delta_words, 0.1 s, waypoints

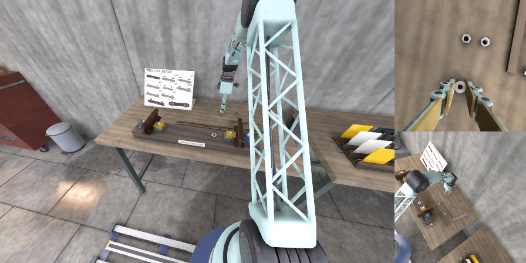R 205 572 911, 0 100 0, -19 0 -98, 27. Base. Head -20 42. Camera 597, 0 66 75, 100 0 0

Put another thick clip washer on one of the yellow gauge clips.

R left 5 up 10 tipaway 0 close 27 B500500500 E503500
